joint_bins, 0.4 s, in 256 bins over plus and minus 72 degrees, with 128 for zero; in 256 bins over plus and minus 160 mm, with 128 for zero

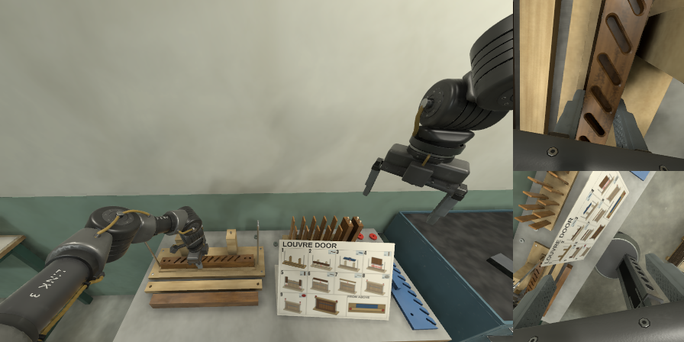R joints 155 48 -127 127 -79 41 -150, 378 -350 563, 0 0 -100, -78 -63 0, 110. L joints 74 11 -124 57 -50 5 -133, 576 198 55, 0 0 -100, 100 -8 0, 34. Torso joints 941. Base. Camera 137 -10 835, 82 -9 -56, -11 -99 0

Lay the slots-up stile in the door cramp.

128 128 128 128 128 128 128 255 128 128 128 127 128 128 128 0 128 128 128 128
